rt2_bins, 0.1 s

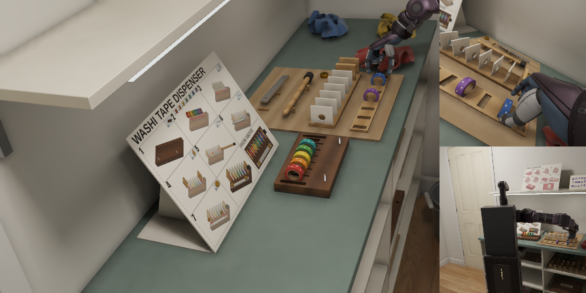R 302 -517 59, 9 30 -95, 95 -31 0, 28, tips 13 11 105, 12 67 106, 5 36 62, -8 34 55, -18 33 50. Base. Camera 488 992 785, 18 -83 -53, -98 -12 -14

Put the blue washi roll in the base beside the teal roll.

0 128 128 122 128 128 128 193 128 129 128 128 126 128 128 128 128 128 128 128 128 128 128 128 128 128
